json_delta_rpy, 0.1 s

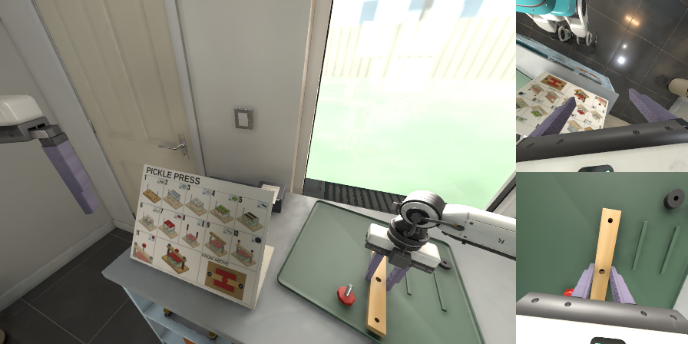R 448 -320 20, 0 0 -100, -49 -87 0, 36. L 361 356 331, 0 0 -100, -29 96 0, 128. Base. Camera 160 3 527, 86 3 -51, 3 -100 0

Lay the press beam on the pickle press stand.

{"right": {"position": {"x": 0.2, "y": 0.0, "z": 7.7}, "grip": 0.21}}
